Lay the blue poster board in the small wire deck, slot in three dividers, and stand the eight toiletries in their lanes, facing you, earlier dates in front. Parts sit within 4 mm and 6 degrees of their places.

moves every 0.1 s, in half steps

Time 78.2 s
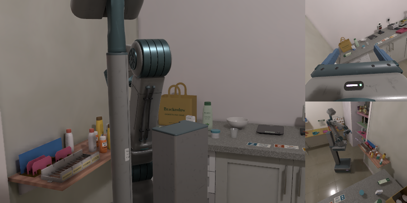C510 R498530589554507584579530447110e500507460

hold
B500500498
B500500492
B500500482
B500500472
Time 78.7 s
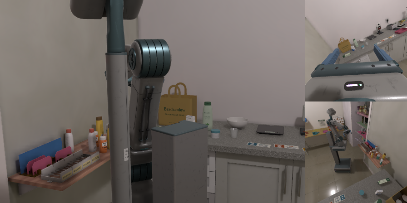C510 R500530589556507583578530445110e499507460

B501500464
B501500458
R501500502 B501500451
B500500444
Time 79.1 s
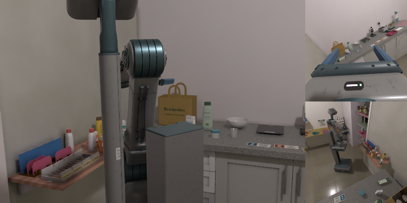C510 R512530588565507575570530436110e496507460

R502500499 B501500438
B501500432
B501500428
B501500424
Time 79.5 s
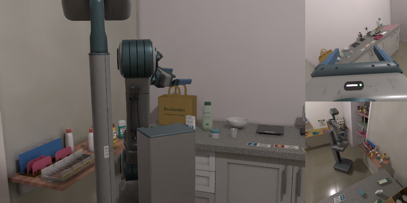C510 R532530582579507561556530423110e490507460

R502500499 B501500421
B501500418
B501500417
B501500417
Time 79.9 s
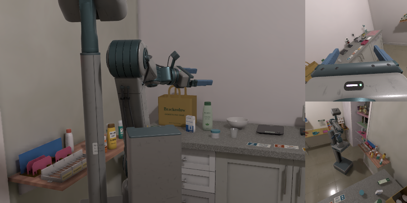C510 R554530571592507540536530412110e484507463

B501500417
B501500418
B501500421
B501500425
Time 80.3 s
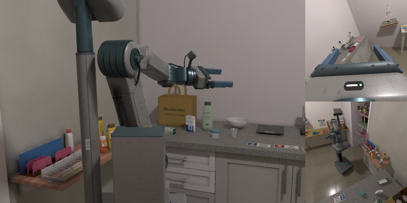C510 R573530554598507516513530406110e478507466

B501500429
B501500434
B501500440
B501500447
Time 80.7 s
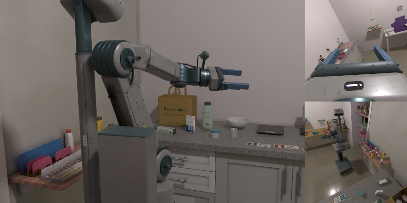C510 R585530537600507496494530405110e474507470

B501500454
B500500461
B500500469
R500500500 B500500477
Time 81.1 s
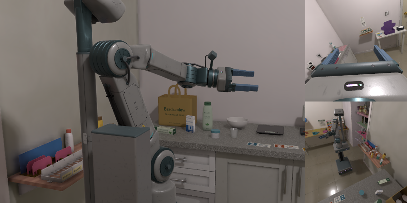C510 R590530525598507484482530406110e473507473

R499500503 B500500486
B501500494
B504500499
B511500501
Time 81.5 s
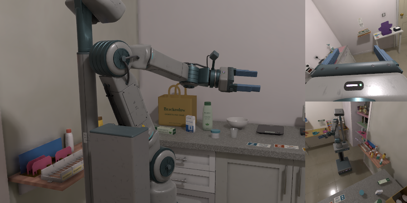C510 R592530523598507481480530407110e473507474

B520500501
B529500501
B537500501
B545500500
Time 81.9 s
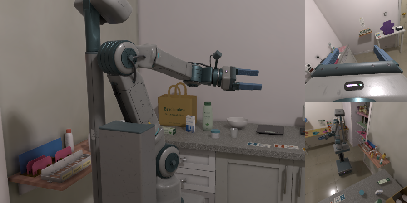C510 R597530534598507481480530407110e478507485

B551500500
B556500500
B561500501
B565500501
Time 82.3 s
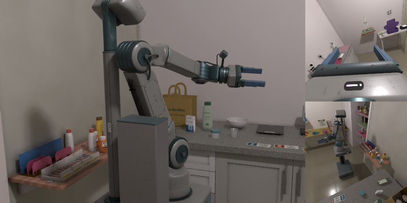C510 R607530556598507481480530407110e488507506

B568500501
B569500501
B569500501
B569500501
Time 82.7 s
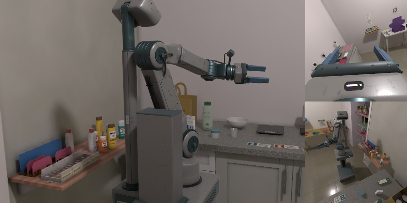C510 R621530584598507482480530407110e502507533

B567500501
B564500501
B560500501
B556500501
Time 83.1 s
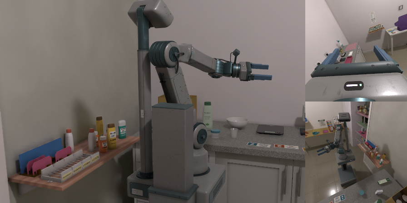C510 R633530610598507482480530407110e514507559

B550500501
B543500501
B535500501
B527500500
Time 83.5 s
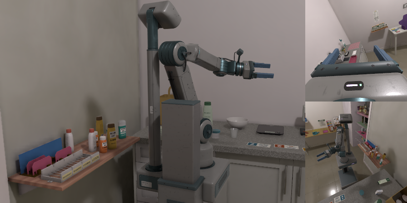C510 R641530628598507482481530407110e523507576

B519500500
B511500500
hold
hold
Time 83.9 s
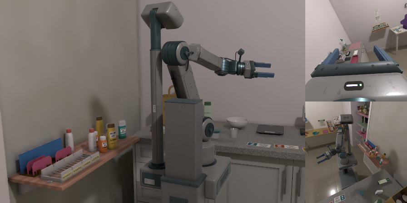C510 R644530633598507482481530407110e525507581

hold
hold
hold
hold
hold
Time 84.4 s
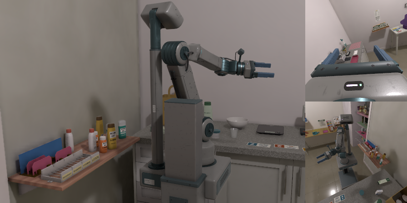C510 R643530632598507482481530407110e525507581

B500500504
B500500511
B500500520
B500500529
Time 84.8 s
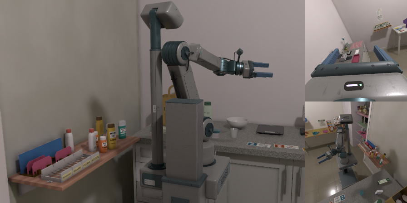C510 R642530636599507486484530406110e525507581

B500500537
R498500501 B499500545
B499500551
R500500500 B500500557
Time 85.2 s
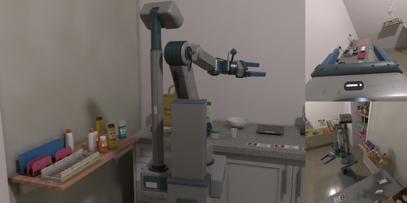C510 R635530649600507500498530405110e527507578

R501500502 B500500563
B499500568
B499500573
B500500576
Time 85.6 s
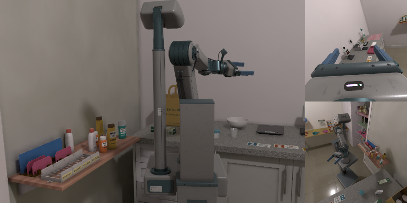C510 R622530666598507521518530406110e531507574

B500500580
B499500582
B499500583
B499500583
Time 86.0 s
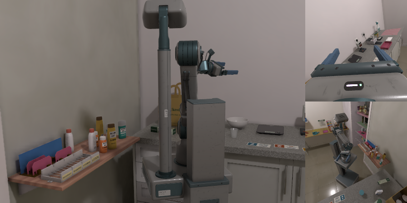C510 R602530682590507544540530414110e537507571

B500500583
B500500581
B499500578
B499500575
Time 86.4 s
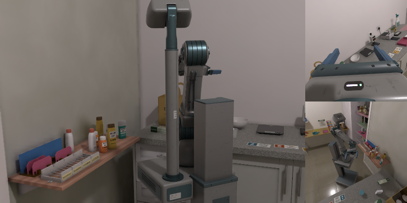C510 R580530693576507564560530426110e543507569

B500500572
B500500567
B499500560
B499500554
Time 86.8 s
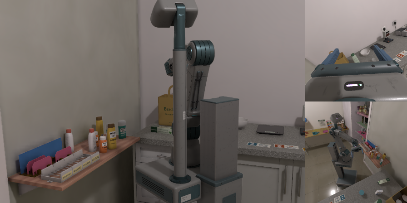C510 R560530697562507578573530439110e549507569

B500500547
B500500540
B500500532
R502500499 B500500524
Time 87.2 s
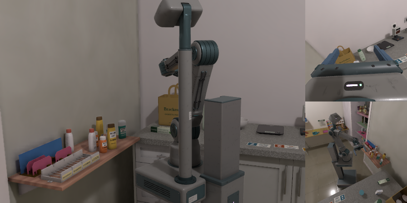C510 R549530698553507585580530448110e552507569

B500500516
R501500502 B500500507
hold
hold
B500500500
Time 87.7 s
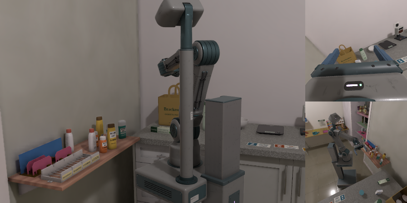C510 R547530698551507586581530449110e553507569

R497502502
R488504507498498504500
R472510515495494508500
R452520524492490510500e502488531
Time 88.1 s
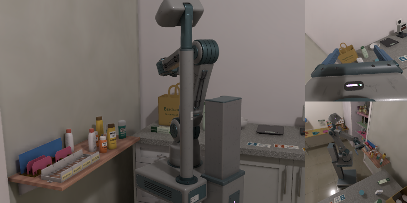C510 R542532700548511587581532451110e552506571

R431528530488486514500e503484545
R408534534485482518500e498482555
R387540533483480522500e489480563
R365550527478478525500e481480570
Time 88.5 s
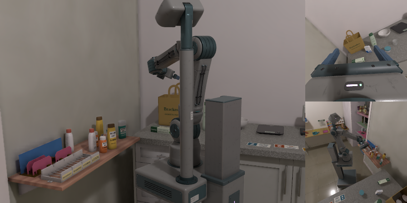C510 R520540707533528590582539458110e552502583

R344558519473476525500e471482576
R323562504472472526500e460484578
R304568485470472527500e448488573
R292572461467470527500e435492570
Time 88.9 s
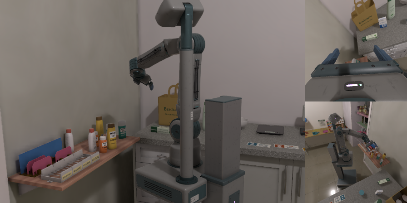C510 R480554706508552585581547464110e543498600

R285576438463470524500e425498561
R286578412463470524500
R289580386462472523500
R299578364462474518500e403514525
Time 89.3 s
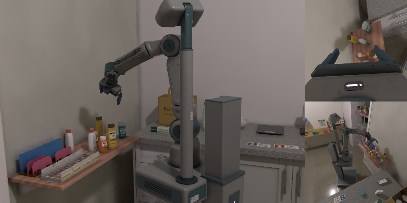C510 R434572685481572566580551467110e525499612

R315576347463474515500e403520509
R335574333464476514500e409524496
R359568331466480513500e416526488
R380562334467482511500e422526479
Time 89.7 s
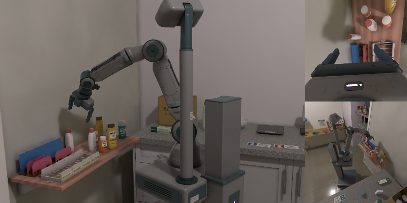C510 R400587649465584541580550467110e504504612

R403556342472484508500e432526476
R423550357475486505500e444526473
R444542375479488503500e456522473
R459530401483490503500e466518478
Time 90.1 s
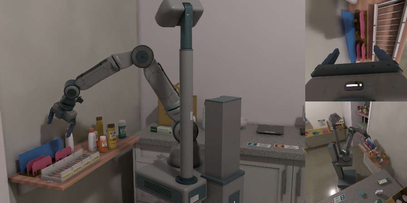C510 R384598619459589523582546466110e491510606

R474522429488494503500e476514484
R486514457
R494504483497498502500
hold
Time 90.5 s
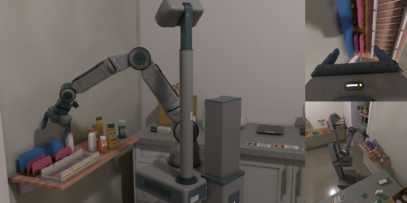C510 R381600611458589518582546466110e487512603

hold
hold
R491506508500500496460
R481514519499500494460
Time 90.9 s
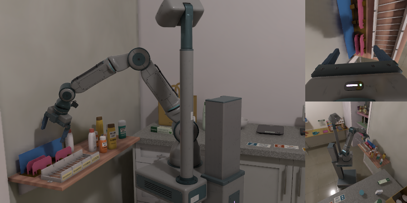C510 R380601612459590517583544466092e486512604

R468522528498500492460
R461524533497500490460
R460526534497498490460
R458528535495498491477
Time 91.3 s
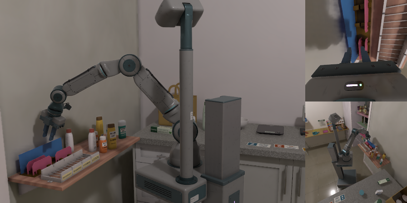C510 R372606619466593514586537465016e476519609

R458528535495500491500
R460528534497500490500
R465528531498500492500
R472530524499500494500
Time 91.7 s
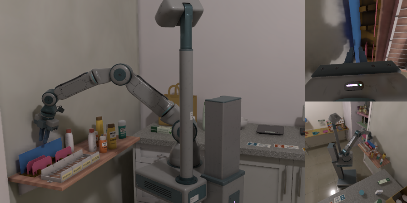C510 R364613626472595512588530464016e466530614

R481536516498500497500
R489540509498500497500
R499532503499500494500
R508520498496500489500
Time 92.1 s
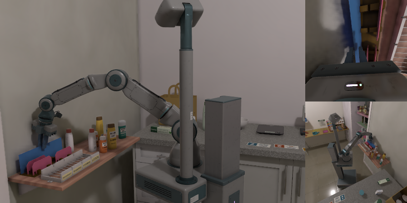C510 R362620627477597510590525464016e461537616

R513510495493500485500
R516506495492500484500
R513504495495500487500
R508502498497500490500
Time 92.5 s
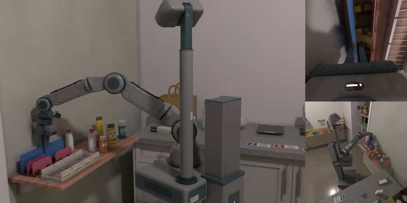C510 R365622626487599505592514463016e458540618

hold
hold
hold
R502500499500500500484
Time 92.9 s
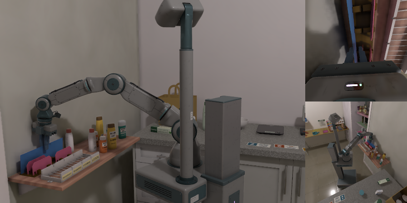C510 R365622626488599505592513463016e458541618

hold
hold
hold
hold
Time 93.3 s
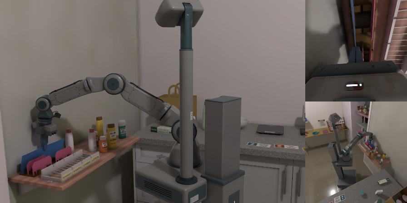C510 R365622626488599505592513463000e458541618

hold
R504488500
R506474499
R508460498
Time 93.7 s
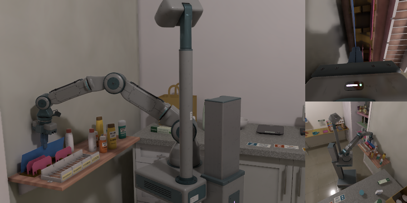C510 R365619626488599505592513463001e458540618

R510450497
R508442498
R505440497
R515446493498500497500
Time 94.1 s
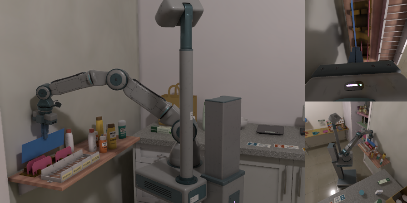C510 R367606625488599505592513463001e461536617

R528462488496500489500
R542480484493500481500
R553496480490500476500
R563504476490500471500
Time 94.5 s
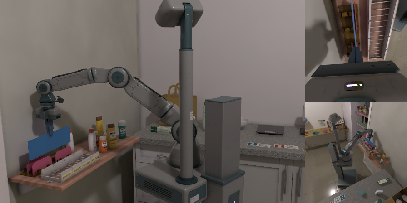C510 R377603622503600499593497463001e463534617

R568510473488500468500
R568518473487502466500
R564524475487502466500
R559530478487500466500
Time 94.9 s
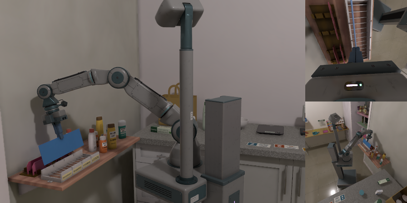C510 R391607616527596489589471465001e463535618

R551534481488500468500
R542536484489500474500
R532536488492500479500
R521532492493500485500
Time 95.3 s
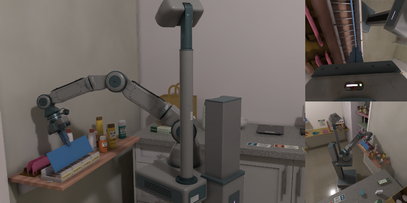C510 R400615613545588483582452468001e459539620

R511526496496500489500
R504514500
R502504499
hold
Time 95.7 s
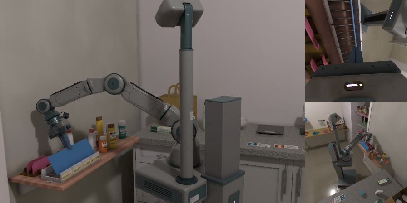C510 R401617612548586481580449468001e458542621

hold
R504508500501500497500
R509514499499500494500
R511518498498500492500
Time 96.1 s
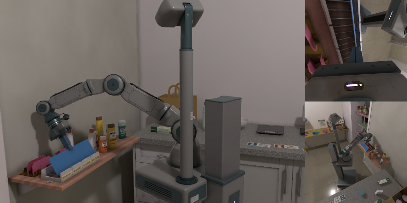C510 R402619612550584481578446469001e457543621

R511516498498500492500
R511514498e497504495
R508510498499500498500
R505506497
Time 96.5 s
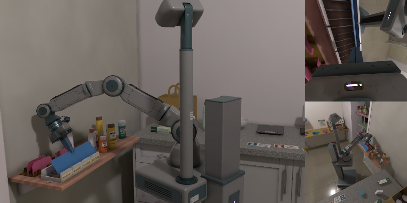C510 R403621612553583480577444469001e456544620

R503506498500500500523
R503508498
hold
hold
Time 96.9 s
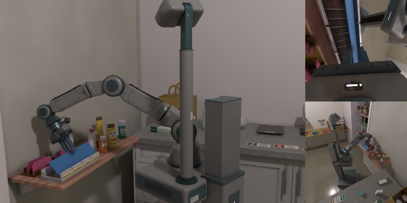C510 R404622611553583480577444469024e456544620

R501498502500500500529
hold
hold
hold
R500500500500500500524
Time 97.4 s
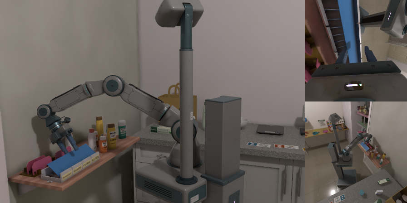C510 R404622611553583480577444469053e456544620

hold
hold
hold
R502500499500500500519
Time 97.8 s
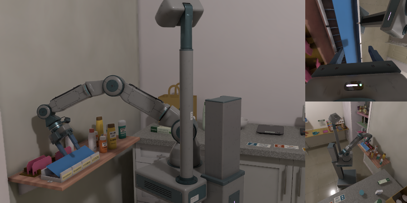C510 R404622611553583480577444469091e456544620

hold
hold
hold
R500500500500500500479
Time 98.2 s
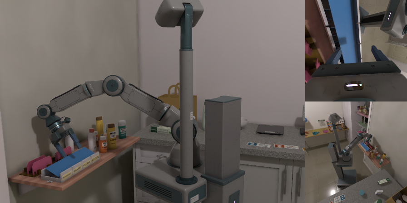C510 R404622611553583480577444469095e456544620

hold
hold
hold
R501500502500500500473
